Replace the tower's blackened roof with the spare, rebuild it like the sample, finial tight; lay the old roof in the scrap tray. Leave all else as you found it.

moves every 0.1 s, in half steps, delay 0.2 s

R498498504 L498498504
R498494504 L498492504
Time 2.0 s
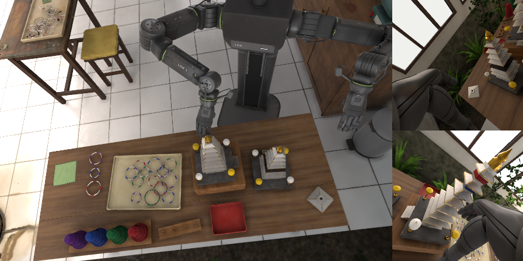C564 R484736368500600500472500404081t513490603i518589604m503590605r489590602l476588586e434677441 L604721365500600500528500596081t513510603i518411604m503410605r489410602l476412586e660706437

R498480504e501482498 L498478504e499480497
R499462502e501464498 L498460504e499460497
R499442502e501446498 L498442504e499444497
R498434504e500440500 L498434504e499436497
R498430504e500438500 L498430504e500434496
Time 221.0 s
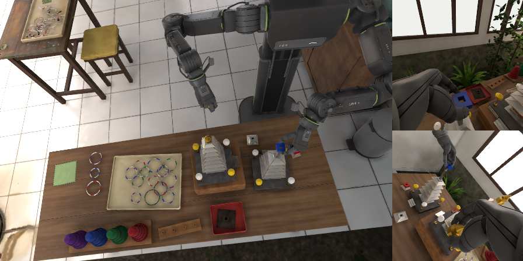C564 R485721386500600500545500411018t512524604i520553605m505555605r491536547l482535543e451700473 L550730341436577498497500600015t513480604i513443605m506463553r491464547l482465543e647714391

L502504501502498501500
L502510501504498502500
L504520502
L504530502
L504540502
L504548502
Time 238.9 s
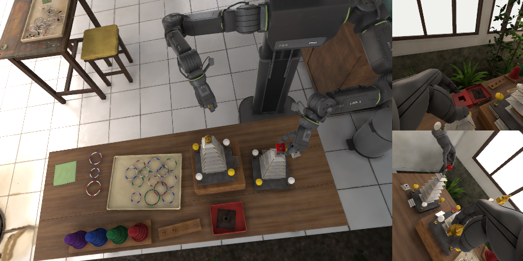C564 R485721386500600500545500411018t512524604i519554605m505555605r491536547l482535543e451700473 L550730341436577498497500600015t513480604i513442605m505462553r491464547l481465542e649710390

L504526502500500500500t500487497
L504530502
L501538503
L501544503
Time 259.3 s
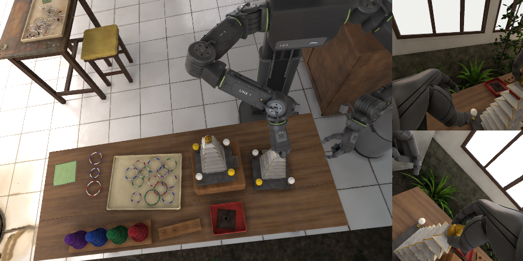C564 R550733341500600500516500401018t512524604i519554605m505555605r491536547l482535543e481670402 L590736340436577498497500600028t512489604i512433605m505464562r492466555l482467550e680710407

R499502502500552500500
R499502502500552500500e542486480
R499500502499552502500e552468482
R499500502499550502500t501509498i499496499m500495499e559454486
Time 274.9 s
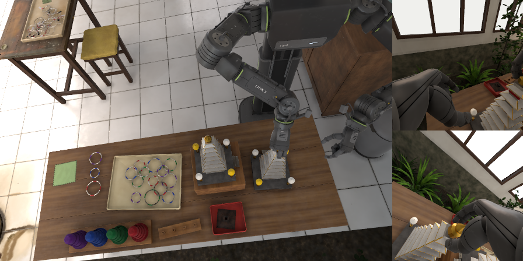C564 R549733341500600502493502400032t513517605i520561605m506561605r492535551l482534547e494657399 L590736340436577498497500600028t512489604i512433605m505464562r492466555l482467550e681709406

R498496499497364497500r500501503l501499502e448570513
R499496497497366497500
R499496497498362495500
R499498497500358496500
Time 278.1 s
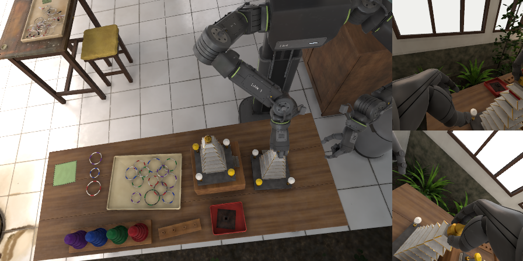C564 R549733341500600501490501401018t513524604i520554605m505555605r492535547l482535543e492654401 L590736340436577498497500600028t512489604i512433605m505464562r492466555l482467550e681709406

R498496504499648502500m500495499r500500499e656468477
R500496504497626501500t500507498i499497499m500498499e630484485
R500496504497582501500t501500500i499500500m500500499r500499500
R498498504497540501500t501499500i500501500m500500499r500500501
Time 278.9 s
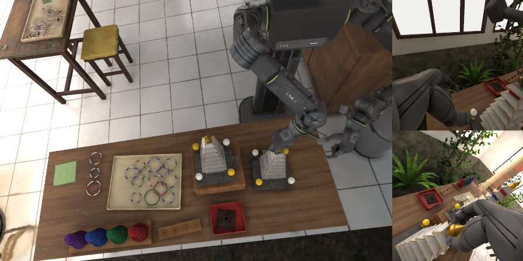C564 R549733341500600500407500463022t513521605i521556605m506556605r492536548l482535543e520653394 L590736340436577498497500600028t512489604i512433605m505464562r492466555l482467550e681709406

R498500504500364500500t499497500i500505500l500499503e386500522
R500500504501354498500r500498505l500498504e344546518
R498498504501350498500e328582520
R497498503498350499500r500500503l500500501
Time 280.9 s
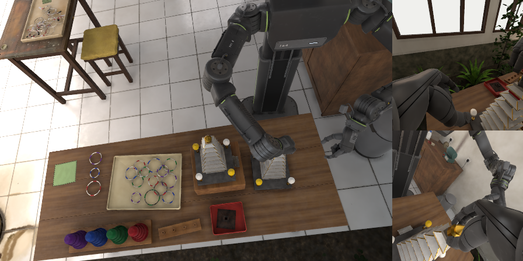C564 R549733341500600501588499548021t513522605i520555605m506556605r492534555l482533550e495680392 L590736340436577498497500600028t512489604i512433605m505464562r492466555l482467550e681709406

Rm500495499r500500498l501500498
Rr500500498
Ri499494498r500500498l500500498
R501498503500512500500r500500498l500500498
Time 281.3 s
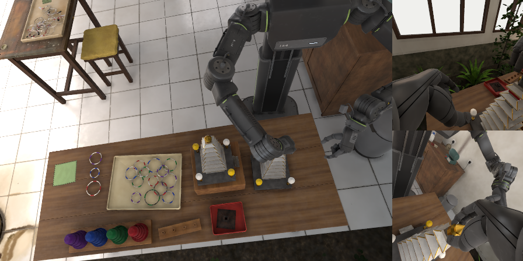C564 R549733341500600501586499551018t513524604i520554605m505555605r492534552l483533547e496678391 L590736340436577498497500600028t512489604i512433605m505464562r492466555l482467550e681709407

R501498503499554502500
R499498502499598502500r499500498l500500498
R499498502497630501500
R499498502498642499500
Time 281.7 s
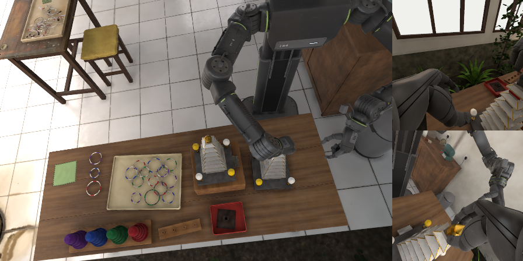C564 R549733341499600500592501538018t513524605i520554605m505555605r492534550l482533545e494678392 L590736340436577498497500600028t512489604i512433605m505464562r492466555l482467550e681709407

R499498502497642497500
R501498503497636497500r500501499l500501499
R503498503497620497500
R501498503499602497500e575372519
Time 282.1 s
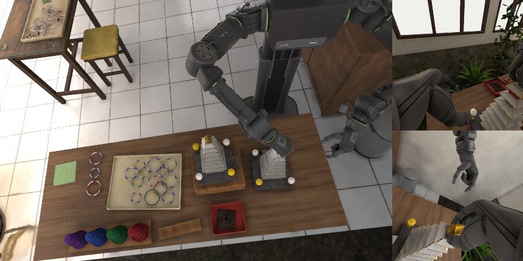C564 R549733341498600500593502463018t513524605i520555605m505555605r491534548l482533544e482670401 L590736340436577498497500600028t512489604i512433605m505464562r492466555l482467550e681709407

R499498502499590497500e570406510
R498498504501592498500e544456500
R499498502500608500500e516508485
R497498501498626499500m500494498r500501499l500501500e503548469
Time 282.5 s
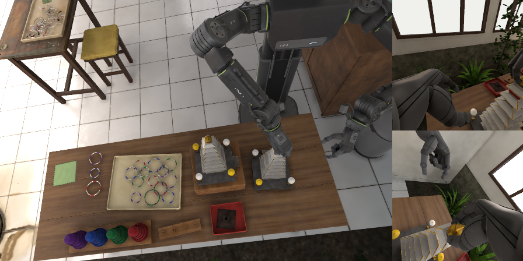C564 R549733341499600500563501422018t513524605i520554605m505555605r492535547l482534543e490651405 L590736340436577498497500600028t512489604i512433605m505464562r492466555l482467550e680709406

R496496498496640500500e515570452
R496496500494648499500
R497498501497650501500e595516451
R498498504497650501500e641472466
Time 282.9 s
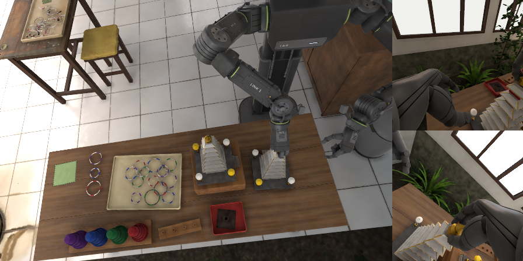C564 R549733341499600502505502400018t512525604i520554605m505556605r492535547l482535543e492654402 L590736340436577498497500600028t512489604i512433605m505464562r492466555l482467550e681709406

R498498504499650502500e655468474
R498496504497632501500t500507498i499496499m500497499e637480484
R498496504497592501500t500501500i500499500m500499500
Rt500499500i500501500m500501500
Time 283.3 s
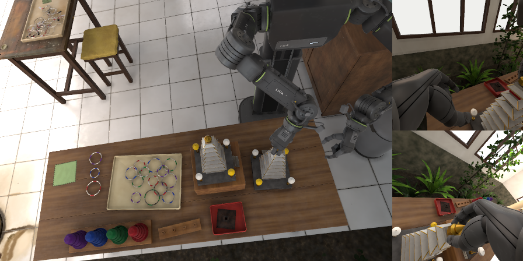C564 R549733341500600501423501437018t513524605i520554605m505555605r492535547l481535543e510653395 L590736340436577498497500600028t512489604i512433605m505464562r492466555l482467550e681709406

R496498505500518500500t500499500i500502500m500501500
R496498505500488500500t501498500i500502500m500502500e504496502
R498498504500444500500t500498500i500502500m500503500
R499498502500398500500t500495500i500505500m500505500r500500501l500499502
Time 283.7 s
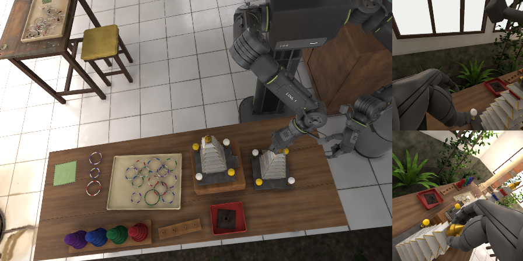C564 R549733341500600500407500463022t513522605i520556605m505556605r492535547l481535543e520653394 L590736340436577498497500600028t512489604i512433605m505464562r492466555l482467550e681709406

R498500504500368500500i500504500r500499503l501498503e392494523
R500500504501354498500r500498506l501498505e350536519
R499500506501350498500t500499500i500501500r500499505e328576520
R497498503499350497500
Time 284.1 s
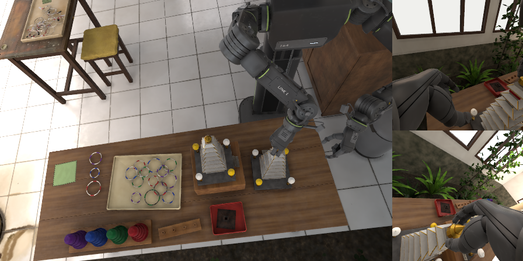C564 R549733341500600500431500428030t513518605i520560605m505561605r492535548l482534544e513650396 L590736340436577498497500600028t512489604i512433605m505464562r492466555l482467550e681709406

R495498502498352499500r500500502l500500501e362580536
R495498502498354499500r500500502l500500502
R499496502497358497500
R501494498497364497500r500500502e448574512
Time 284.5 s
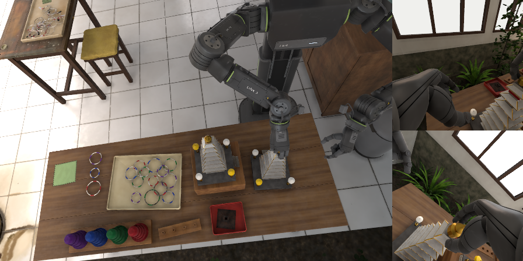C564 R549734341499600502516502401032t513517605i520561605m505561605r492534553l482533548e488660401 L590736340436577498497500600028t512489604i512433605m505464562r492466555l482467550e681709406

R499496497498364495500
R499498497498362495500
R498498499500356496500
R499498502501356494500t500504500i500498500m500498500e557570449
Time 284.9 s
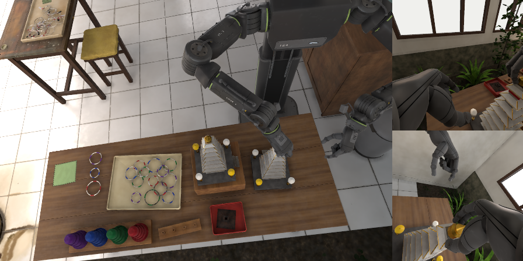C564 R549733341497600501580503439032t513517605i520561605m505561605r492534556l482533550e478671404 L590736340436577498497500600028t512489604i512433605m505464562r492466555l482467550e681709406

R503496503501370494500t500506500i500495500m500495500
R505496504501392494500t500506500e574524455
R505496504500410496500t500505500i500495500m500495500e577504456
R502498505498422499500t500504499i500499500m500499500e581464462
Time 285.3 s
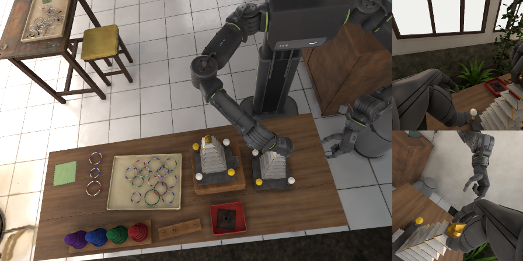C564 R548734341499600501600501503027t513520605i520559605m505559605r492534556l482533550e483683398 L590736340436577498497500600028t512489604i512433605m505464562r492466555l482467550e681709406

R501498503498446499500t500509498i499497499m500497499r500500498l500500499e567454474
Rt501514496i499495499m500495498l501500498
Ri499495499r500500497
Rt500514496i499494499m500494498l501500498
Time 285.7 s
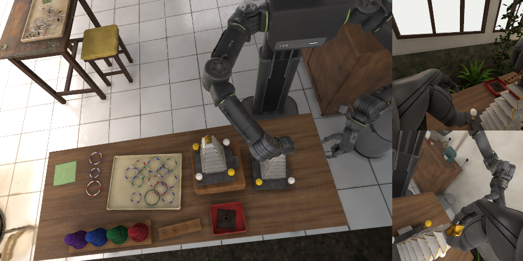C564 R549733341501600500587499549020t513523605i520555605m505556605r492534555l482533549e494680392 L590736340436577498497500600028t512489604i512433605m505464562r492466555l482467550e681709406

R501498503499500502500r500500498l500500498
Rr500500498l500500498
R501498503499524502500r500500498l500500498
R501498503499568502500t499514496r500500498
R499498502499610502500r500500498l500501498
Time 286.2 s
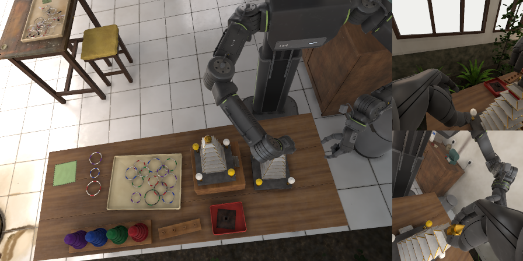C564 R549733341501600500586499551018t514524605i519554605m505555605r492534552l482533547e496678391 L590736340436577498497500600028t512489604i512433605m505464562r492466555l482467550e681709407

R498498504499636502500
R499498502498644499500
R499498502499642497500t500513496r500501498l500501499e462420549
R502498501497632497500
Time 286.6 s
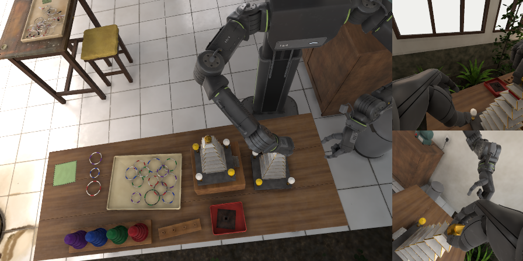C564 R549733341499600500599501516018t513524605i520554605m505555605r492534550l482533545e486675397 L590736340436577498497500600028t512489604i512433605m505464562r492466555l482467550e681709407

R504498502497614497500
R501498503499598497500e576378517
R498498504499588497500r499501499l500501499e566416510
R498498504500596500500e534472498
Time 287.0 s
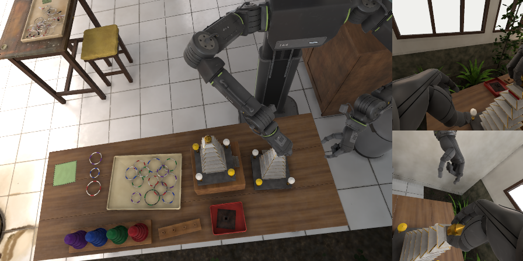C564 R549734341499600500578501437018t513524605i520554605m505555605r492534548l482535543e484659404 L590736340436577498497500600028t512489604i512433605m505464562r492466555l482467550e681709406

R499498502500614500500e510520483
R498498499496632498500e504558462
R496496498496644500500t503512497i499494498m500493498r500501500e523568449
R496496500496648500500
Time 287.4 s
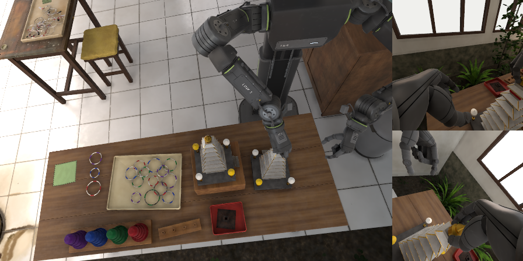C564 R550734341499600502536502407018t511525604i520554605m505556605r491535547l482536543e492650404 L590736340436577498497500600028t512489604i512433605m505464562r492466555l482467550e681709406

R497498501497650501500e611502454
R498498504499650502500e650466470
R498498504499648502500m500496498e657466480
R498496504497620501500t500507498i500498499m500498499e625484487
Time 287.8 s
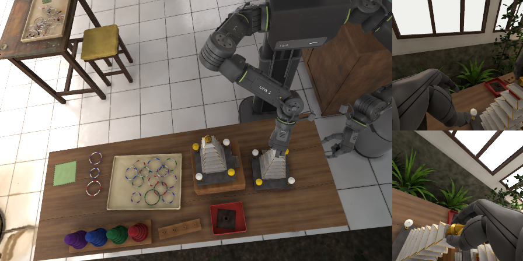C564 R549734341500600501458501409018t514524605i520554605m505554605r491536547l482536543e499657397 L590736340436577498497500600028t512489604i512433605m505464562r492466555l482467550e681709406

R498496504497576501500t500499500i500501500m500500501
R497496503497536501500m500501500
R496498505500514500500t500498500i500501500
R496498505500476500500t501498500i500502500m500502499e494492504
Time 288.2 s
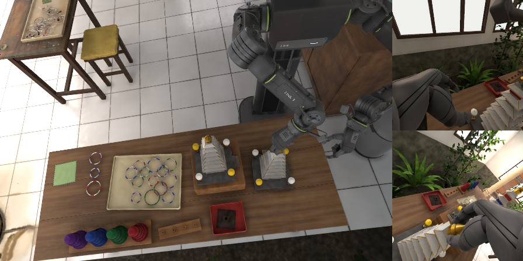C564 R550734341500600500411500454019t514524605i520555605m505556605r491536547l482536543e519653394 L590736340436577498497500600028t512489604i512433605m505464562r492466555l482467550e681709406

R498500504500430500500t500497500i500503500m500503500
R499498502500386500500t500495500i500505500m500505500r500500501l500499501
R500500504500362500500t499496500r500498505l501498503e378506521
R500500504501352498500t499498500r500499504l501498505e341548519
